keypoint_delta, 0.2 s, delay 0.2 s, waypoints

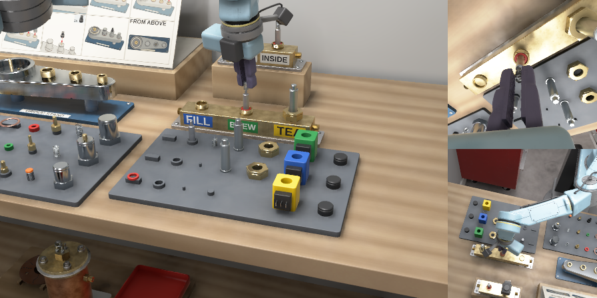R 33 395 955, 11 98 14, 77 0 -63, 9. Camera 496, -1 49 87, 100 3 0

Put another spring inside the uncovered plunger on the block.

R500508501503500496496500501
